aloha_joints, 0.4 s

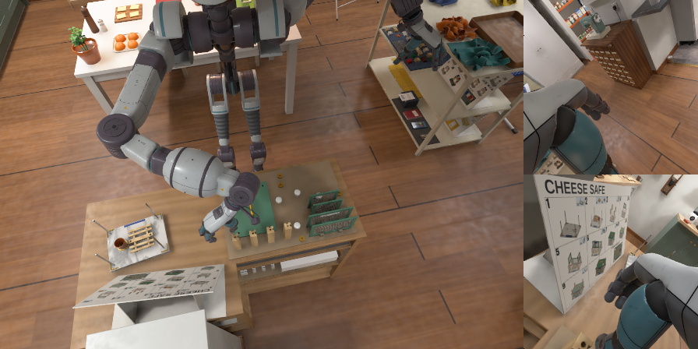R joints 107 22 -96 87 63 -111 140, 771 -82 173, 0 1 -100, 22 -98 0, 52, tips 21 22 153, 34 94 155, 9 94 154. L joints 88 136 -63 128 74 -72 69, 267 740 409, -1 1 -100, -38 -93 -1, 119, tips 22 14 152, 30 -130 154, 6 -130 154. Torso joints 489. Base. Camera 1173 57 1210, -52 3 -86, 12 99 -4
[1.539, 2.375, -1.106, 2.231, 1.293, -1.259, 1.208, 1.00, 0.022, 0.014, 0.152, 0.030, -0.130, 0.154, 0.006, -0.130, 0.154, 1.875, 0.386, -1.676, 1.524, 1.106, -1.941, 2.449, 0.44, 0.021, 0.022, 0.153, 0.034, 0.094, 0.155, 0.009, 0.094, 0.154, 0.489, 0.000, 0.000, 0.000]

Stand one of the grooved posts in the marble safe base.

[1.542, 2.376, -1.104, 2.231, 1.297, -1.258, 1.207, 1.00, 0.022, 0.014, 0.152, 0.030, -0.130, 0.154, 0.006, -0.130, 0.154, 1.931, 0.265, -1.770, 1.394, 1.254, -1.919, 2.585, 0.44, 0.021, 0.022, 0.153, 0.034, 0.094, 0.155, 0.009, 0.094, 0.154, 0.489, 0.000, 0.000, 0.000]
